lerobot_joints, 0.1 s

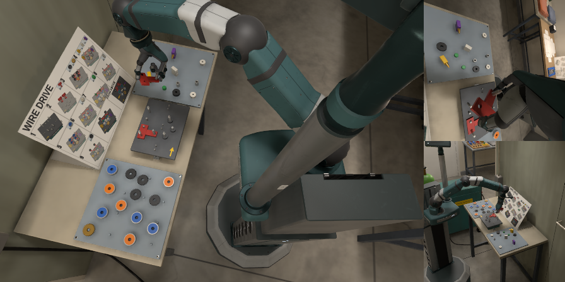R joints -56 49 63 87 121, 362 493 1076, -41 31 -86, 25 -86 -44, 43, tips 15 6 124, 15 85 125, 6 44 66. Torso joints 728. Base. Camera -196 330 1827, 39 -5 -92, -2 -100 5
{"j1.pos": -56.4, "j2.pos": 49.3, "j3.pos": 62.5, "j4.pos": 87.1, "j5.pos": 120.8, "grip.pos": 45, "thumb_x.pos": 15.4, "thumb_y.pos": 6.4, "thumb_z.pos": 124.1, "index_x.pos": 15.3, "index_y.pos": 85.2, "index_z.pos": 124.9, "middle_x.pos": 6.2, "middle_y.pos": 43.6, "middle_z.pos": 66.0, "t1.pos": 728.3, "forward.pos": 0.0, "left.pos": 0.0, "turn_left.pos": 0.0}

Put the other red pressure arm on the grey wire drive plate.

{"j1.pos": -59.2, "j2.pos": 51.6, "j3.pos": 61.5, "j4.pos": 90.8, "j5.pos": 130.7, "grip.pos": 30, "thumb_x.pos": 15.6, "thumb_y.pos": 12.7, "thumb_z.pos": 124.1, "index_x.pos": 15.8, "index_y.pos": 77.9, "index_z.pos": 124.8, "middle_x.pos": 6.2, "middle_y.pos": 43.6, "middle_z.pos": 65.9, "t1.pos": 728.3, "forward.pos": 0.1, "left.pos": 0.0, "turn_left.pos": 0.0}
